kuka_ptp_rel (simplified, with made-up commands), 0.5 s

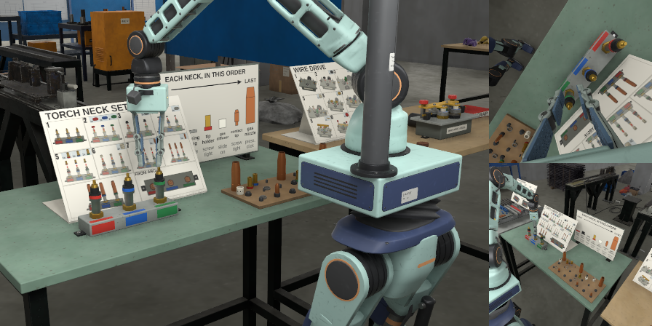R joints -50 43 -26 89 22 54 54, 500 292 168, 0 1 -100, 61 79 1, 29. Torso joints 431. Base. Camera -822 1045 586, 75 -60 -28, -62 -78 0

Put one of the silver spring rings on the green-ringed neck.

PTP_REL {A1 8.88, A2 -7.42, A3 -0.79, A4 19.88, A5 1.84, A6 -12.52, A7 -9.07}
